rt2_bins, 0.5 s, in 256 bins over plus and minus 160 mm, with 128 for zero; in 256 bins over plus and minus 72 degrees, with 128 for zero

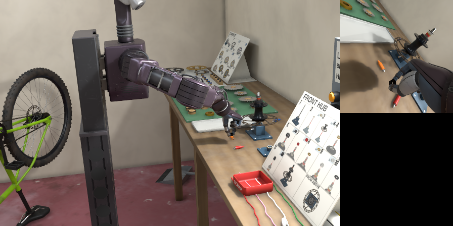R 428 -155 51, -1 0 -100, 90 43 0, 3, tips 14 29 105, 14 51 105, 6 38 53, -9 36 47, -18 35 43. Base. Camera -22 -1746 673, 12 94 -30, 99 -15 -6

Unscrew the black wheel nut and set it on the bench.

0 128 128 103 128 127 125 255 126 118 132 126 138 132 128 128 128 128 128 128 128 128 128 128 128 128
